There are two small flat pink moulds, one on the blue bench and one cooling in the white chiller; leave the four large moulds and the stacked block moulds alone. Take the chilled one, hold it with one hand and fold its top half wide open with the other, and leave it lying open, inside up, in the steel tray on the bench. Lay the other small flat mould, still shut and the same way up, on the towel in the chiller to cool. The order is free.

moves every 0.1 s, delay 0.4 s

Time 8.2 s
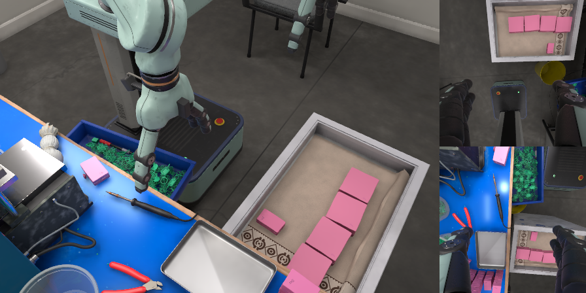C550 R474637362500600500556500583152t500408677i515590678m485590678e427516417 L552619444500600500444500417152t500592677i515409678m485409678e521516520

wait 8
L500500500
hold
R497501502500503500500t500504500i500497500m500497500
R493502504500507500500t500507500i500493500m500493500
R486504507500514500500t500510500i500490500m500490500
R480506510500520500500t500510500i500490500m500490500
R475507513500525500500t500509500i500490500m500490500
R472508514500527500500t500507500i500490500m500490500
R471508515500528500500t500506499i500490499m500490499
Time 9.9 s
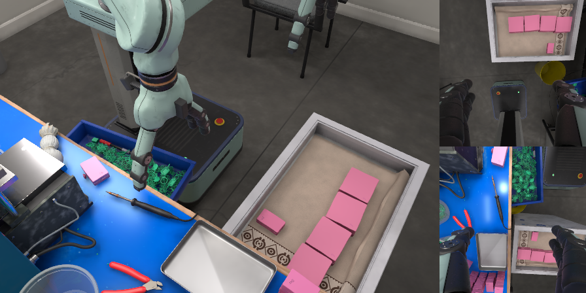C550 R473637362500600500560500580152t500412677i515587679m485587679e427516418 L552619444500600500444500417152t500592677i515409678m485409678e521516520

R471508515500528500500t500506499i500490499m500490499
R471508515500528500500t500506500i500489500m500489500
R471509515500528500500t500507500i500489500m500489500
R471509515501528500500t500508500i500489500m500489500
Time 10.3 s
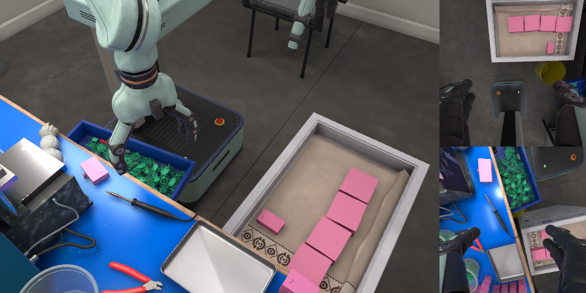C550 R463640367500600500583500556127t500424677i515573679m485573679e423512421 L552619444500600500444500417152t500592677i515409678m485409678e521516520

R471508514501528500500t500509500i500490500m500490500
R471508514500528500500t500509500i500495500m500495500
R472509515500528500500t500509500i500496500m500496500
R473509514500528500500t500509500
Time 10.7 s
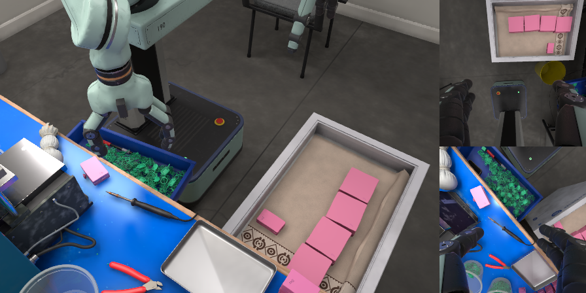C550 R451644373500600499598500518107t500431677i515560678m485560678e420509425 L552619444500600500444500417152t500592677i515409678m485409678e521516520

R473509513500528501500t500501500i500496500m500496500
R475510512500528501500t500509499i500490499m500490499
R478511510500527500500t500502500i500500501m500500501
R478516508500524500500i500503500m500503500
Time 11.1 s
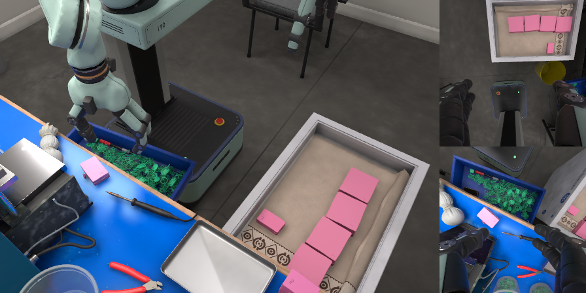C550 R439647379501600500597499478087t500442677i515552678m485552678e416507428 L552619444500600500444500417152t500592677i515409678m485409678e521516520

R476524507500519500500
R479533503500513500500
R486538497500508500500
R492535494500505500500
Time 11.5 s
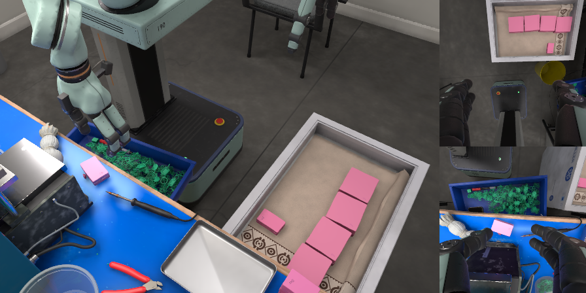C550 R429652384500600500581500441073t500450676i515545678m485545678e415507429 L552619444500600500444500417152t500592677i515409678m485409678e521516520

R496526495500503500500
R498515497
hold
hold
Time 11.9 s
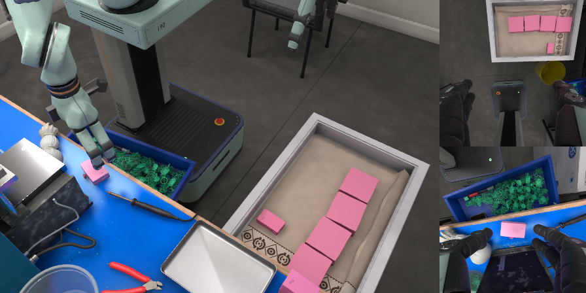C550 R421664385500600500566500425080t500448677i515551678m485551678e415513420 L552619444500600500444500417152t500592677i515409678m485409678e521516520

hold
hold
hold
R500501500
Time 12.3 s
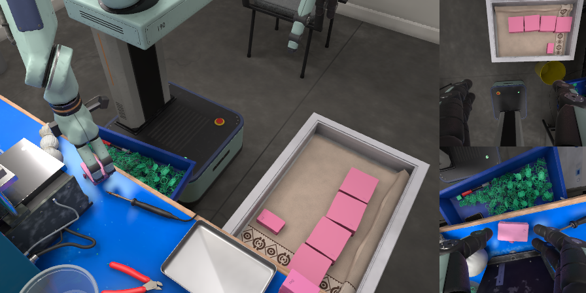C550 R420672384500600500564500423080t500448677i515551678m485551678e416519414 L552619444500600500444500417152t500592677i515409678m485409678e521516520

R500504499
R500506499500499500500
R500506500
R500506500
R501506500
R501506500
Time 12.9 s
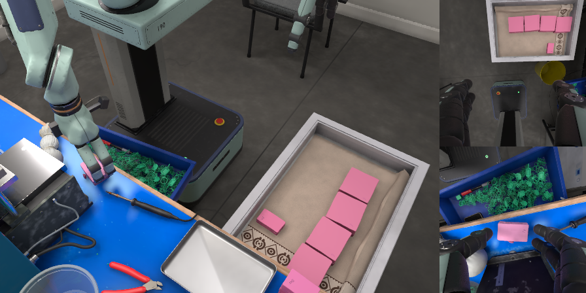C550 R420673384500600500564500424080t500448677i515551678m485551678e416520414 L552619444500600500444500417152t500592677i515409678m485409678e521516520

R500505500
R500505500
R500506501
R500506501
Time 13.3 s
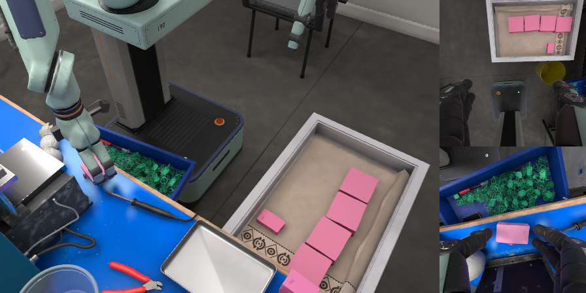C550 R420675384500600500565500424080t500448677i515551678m485551678e416522412 L552619444500600500444500417152t500592677i515409678m485409678e521516520

R500506500
R500505499
R500506500
R500500500
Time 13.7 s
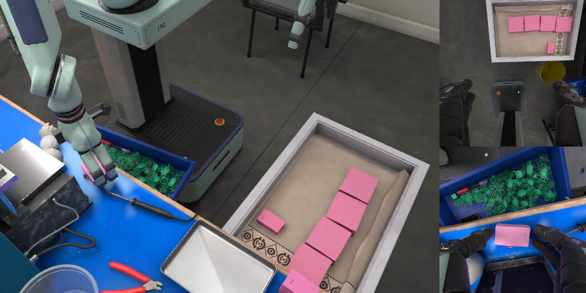C550 R420678384500600500565500424080t500448677i515551678m485551678e416523411 L552619444500600500444500417152t500592677i515409678m485409678e521516520

hold
Rm500500501
hold
hold
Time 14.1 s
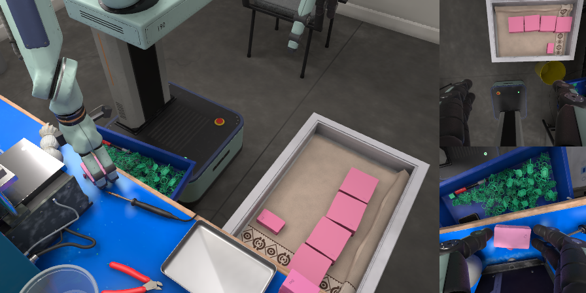C550 R420679384500600500565499424079t500448677i515550678m485550677e416525410 L552619444500600500444500417152t500592677i515409678m485409678e521516520

hold
Rt500503500i500497500m500497500
Rt500505498i500495499m500495498
Rt500505498i500495498
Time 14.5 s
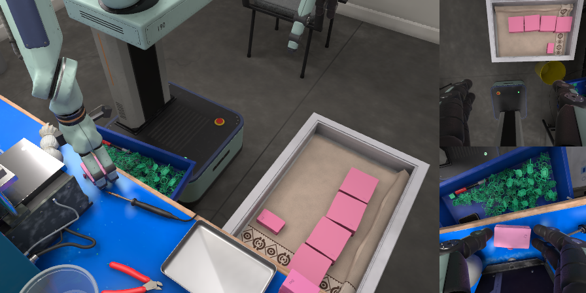C550 R420679383500600500565499424080t500448677i515551678m485550678e416525410 L552619444500600500444500417152t500592677i515409678m485409678e521516520

Rt500505495i500495495m500495496
R500499500t500506493i500494493m500494493
Rt500501500i500499500m500497497
Rt500503502i500498502m500498502
Rt500507503i500496503m500497504
Rt500510500i500494500m500495502
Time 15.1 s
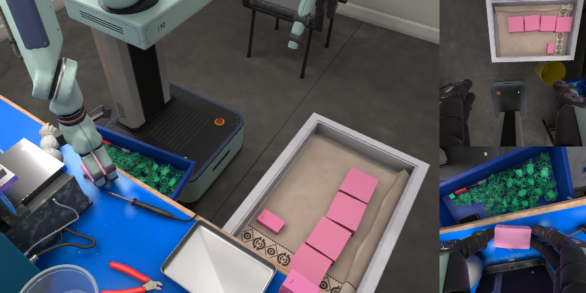C550 R420679384500600500565500424070t500453674i515545676m485545676e416525410 L552619444500600500444500417152t500592677i515409678m485409678e521516520

Ri500493500m500494500
R501500502500502500500t500508499i500493499
R503500505500506500500
R505500509500510500500
